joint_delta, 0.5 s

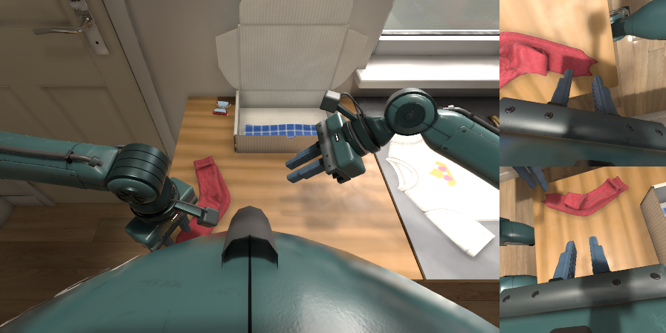R joints 43 52 -51 118 92 -65 -39, 385 -86 145, 0 70 -71, 100 -1 0, 22. L joints 79 45 -105 135 69 -80 -27, 283 140 68, 0 0 -100, -87 50 0, 31. Torso joints 390. Base. Head 0 53. Camera 103 0 529, 60 0 -80, 0 -100 0

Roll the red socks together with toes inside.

R502497499497502497501500 L459496471478440525497500 B500500500
